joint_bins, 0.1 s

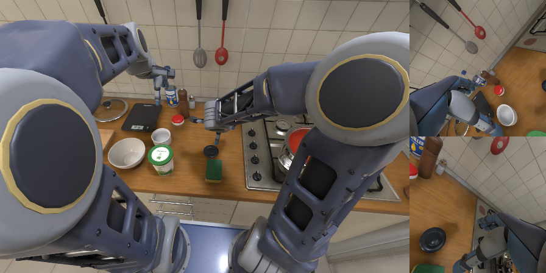R joints 30 13 61 133 -75 41 115, 589 -23 142, 2 3 -100, 91 -42 1, 81, tips 13 -10 103, 18 89 104, 3 90 105, -11 90 102. L joints -1 -9 -12 115 9 37 -17, 599 189 312, 0 0 -100, -100 0 0, 81, tips 13 10 103, 18 -89 104, 3 -89 105, -11 -90 102. Torso joints 573. Camera 139 7 643, 65 6 -76, 9 -100 0

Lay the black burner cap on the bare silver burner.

109 146 118 123 118 144 149 255 128 128 128 128 128 128 128 128 128 128 128 128 128 128 128 128 128 128 128 255 128 128 128 128 128 128 128 128 128 128 128 128 128
